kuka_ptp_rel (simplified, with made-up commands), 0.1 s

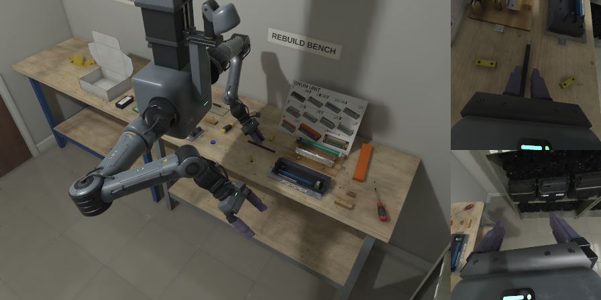R joints 48 90 -34 136 -63 -24 -50, 484 -380 423, 77 0 -64, 0 -100 0, 94. L joints -26 83 -64 117 47 -15 -122, 227 400 40, 70 -11 -71, -16 -99 0, 24. Torso joints 578. Base. Camera 690 -1013 1316, -32 67 -67, 91 42 -2

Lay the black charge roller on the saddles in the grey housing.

L: PTP_REL {A1 0.41, A2 -0.63, A3 0.24, A4 -0.60, A5 -0.70, A6 -0.05, A7 0.08}
